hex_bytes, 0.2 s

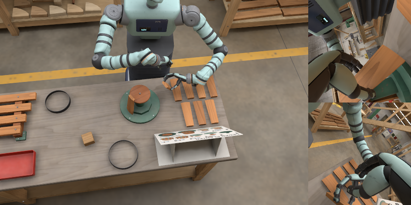R 115 1316 894, 11 99 4, 93 -12 36, 29, tips 13 18 104, 18 60 105, 3 60 105. L 149 1439 849, -76 40 -51, 62 21 -76, 51, tips 12 -5 105, 18 -69 105, 3 -69 106. Base. Camera 2381, 4 89 45, 100 -4 0

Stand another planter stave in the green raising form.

800800800800800800A308008008008008008008008008008107527CA8DB6E28F96B7800800800800800800800800800800800800
